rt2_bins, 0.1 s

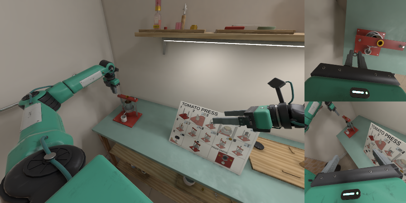R 510 -16 384, 13 81 -58, 91 -33 -25, 110. L 538 687 253, 12 11 -99, 12 -99 -10, 15. Base. Camera 128 51 658, 67 45 -58, 56 -83 0

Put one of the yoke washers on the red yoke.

0 128 128 128 128 128 128 0 135 128 125 121 134 131 229 128 128 128
